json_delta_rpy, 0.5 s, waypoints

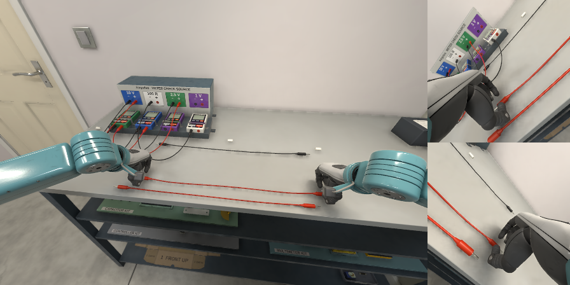R 514 -278 10, 0 -9 -100, 100 -1 0, 9, tips 18 30 106, 18 65 107, 6 43 74. L 520 269 10, 0 9 -100, -100 3 0, 10, tips 18 -30 106, 18 -65 107, 6 -43 74. Base. Head 6 38. Camera 194 9 421, 79 8 -61, 10 -100 0

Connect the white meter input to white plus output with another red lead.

{"right": {"position": {"x": -0.2, "y": 6.2, "z": -13.8}, "rotation": {"roll": 0.0, "pitch": -0.1, "yaw": 0.0}, "grip": 0.01, "thumb": {"thumb_x": 0.0, "thumb_y": 5.0, "thumb_z": 0.0}, "index": {"index_x": 1.2, "index_y": -7.0, "index_z": 0.2}, "middle": {"middle_x": -0.4, "middle_y": -0.1, "middle_z": -0.6}}, "left": {"position": {"x": -0.4, "y": -6.0, "z": -13.6}, "rotation": {"roll": 0.0, "pitch": -0.1, "yaw": 0.0}, "grip": 0.01, "thumb": {"thumb_x": -1.0, "thumb_y": -5.0, "thumb_z": 0.0}, "index": {"index_x": 0.6, "index_y": 7.1, "index_z": 0.1}, "middle": {"middle_x": 0.0, "middle_y": -0.1, "middle_z": 0.2}}}
